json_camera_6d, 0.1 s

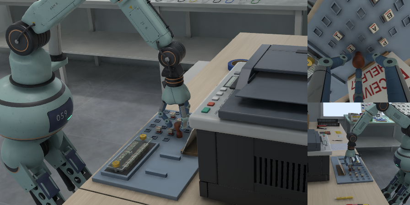R 85 72 1600, 10 90 43, 98 -3 -18, 42, tips 0 -29 146, 25 15 146, -25 14 146. Base. Camera 811, -9 -90 -42
{"arm": {"position": [0.085, 0.072, 1.600], "rotation": [0.149, -0.439, 0.886, 0.983, -0.029, -0.180], "gripper": 0.042, "thumb": [0.000, -0.029, 0.146], "index": [0.025, 0.015, 0.146], "middle": [-0.025, 0.014, 0.146]}, "base": [0.000, 0.000, 0.000]}

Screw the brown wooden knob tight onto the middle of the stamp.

{"arm": {"position": [0.085, 0.074, 1.600], "rotation": [0.150, -0.439, 0.886, 0.983, -0.031, -0.181], "gripper": 0.041, "thumb": [0.000, -0.029, 0.146], "index": [0.025, 0.015, 0.146], "middle": [-0.024, 0.014, 0.147]}, "base": [0.000, 0.000, 0.000]}
